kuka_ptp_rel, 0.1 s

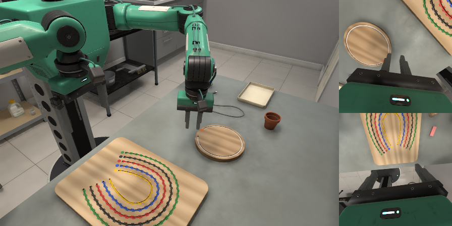R joints 106 61 -89 124 -76 98 -116, 457 -269 232, 0 0 -100, 0 -100 0, 110. L joints 93 11 -98 75 95 -83 -3, 649 -16 97, -1 0 -100, -92 -40 1, 25. Torso joints 571. Base. Camera 859 -543 563, -40 70 -60, 87 50 0

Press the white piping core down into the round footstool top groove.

END
